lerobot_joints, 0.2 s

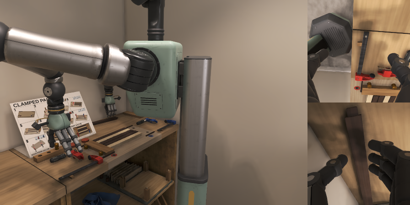R joints 82 55 -108 38 -69 15 -64, 542 -645 915, 2 -2 -100, -78 63 -3, 34, tips 0 -28 145, 23 24 147, 0 24 146, -23 24 147. L joints 108 35 -114 127 -71 3 -25, 407 150 1023, 0 1 -100, 91 -41 0, 99, tips 0 59 145, 23 -102 129, 0 -58 146, -23 -102 129. Torso joints 831. Base. Camera -119 852 1413, 20 -95 -24, -98 -21 1
{"right_j1.pos": 82.1, "right_j2.pos": 55.1, "right_j3.pos": -107.9, "right_j4.pos": 38.4, "right_j5.pos": -68.9, "right_j6.pos": 15.1, "right_j7.pos": -64.0, "right_grip.pos": 27, "right_thumb_x.pos": 0.0, "right_thumb_y.pos": -27.8, "right_thumb_z.pos": 145.0, "right_index_x.pos": 23.0, "right_index_y.pos": 23.8, "right_index_z.pos": 146.6, "right_middle_x.pos": 0.0, "right_middle_y.pos": 23.6, "right_middle_z.pos": 146.4, "right_ring_x.pos": -23.0, "right_ring_y.pos": 23.8, "right_ring_z.pos": 146.7, "left_j1.pos": 107.6, "left_j2.pos": 35.5, "left_j3.pos": -113.7, "left_j4.pos": 127.4, "left_j5.pos": -71.3, "left_j6.pos": 3.3, "left_j7.pos": -24.6, "left_grip.pos": 78, "left_thumb_x.pos": 0.0, "left_thumb_y.pos": 59.0, "left_thumb_z.pos": 145.2, "left_index_x.pos": 23.0, "left_index_y.pos": -102.2, "left_index_z.pos": 129.3, "left_middle_x.pos": 0.0, "left_middle_y.pos": -57.7, "left_middle_z.pos": 146.5, "left_ring_x.pos": -23.0, "left_ring_y.pos": -102.4, "left_ring_z.pos": 129.1, "t1.pos": 831.0, "forward.pos": 0.0, "left.pos": 0.0, "turn_left.pos": 0.0}

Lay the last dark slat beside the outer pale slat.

{"right_j1.pos": 82.0, "right_j2.pos": 54.4, "right_j3.pos": -108.0, "right_j4.pos": 36.9, "right_j5.pos": -69.0, "right_j6.pos": 15.6, "right_j7.pos": -63.9, "right_grip.pos": 26, "right_thumb_x.pos": 0.0, "right_thumb_y.pos": -26.5, "right_thumb_z.pos": 145.2, "right_index_x.pos": 23.0, "right_index_y.pos": 23.9, "right_index_z.pos": 146.4, "right_middle_x.pos": 0.0, "right_middle_y.pos": 24.1, "right_middle_z.pos": 146.6, "right_ring_x.pos": -23.0, "right_ring_y.pos": 24.7, "right_ring_z.pos": 147.1, "left_j1.pos": 107.6, "left_j2.pos": 35.5, "left_j3.pos": -113.7, "left_j4.pos": 127.5, "left_j5.pos": -71.3, "left_j6.pos": 3.3, "left_j7.pos": -24.5, "left_grip.pos": 79, "left_thumb_x.pos": 0.0, "left_thumb_y.pos": 59.4, "left_thumb_z.pos": 145.1, "left_index_x.pos": 23.0, "left_index_y.pos": -102.0, "left_index_z.pos": 129.0, "left_middle_x.pos": 0.0, "left_middle_y.pos": -57.7, "left_middle_z.pos": 146.4, "left_ring_x.pos": -23.0, "left_ring_y.pos": -102.0, "left_ring_z.pos": 129.2, "t1.pos": 831.0, "forward.pos": 0.1, "left.pos": -0.1, "turn_left.pos": 0.0}
